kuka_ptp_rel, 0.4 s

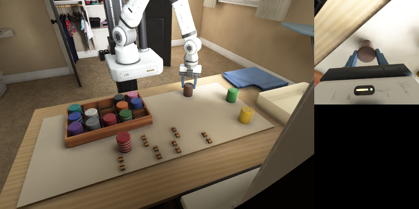R joints -37 32 124 1 24 70, 402 261 74, 0 1 -100, 56 83 0, 53. Torso joints 483. Base. Camera 1115 -190 559, -76 27 -59, 36 93 -2

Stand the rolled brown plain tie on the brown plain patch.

PTP_REL {A1 0.11, A2 -2.96, A3 0.09, A4 -0.13, A5 2.87, A6 0.03}
GRIP(43.7)
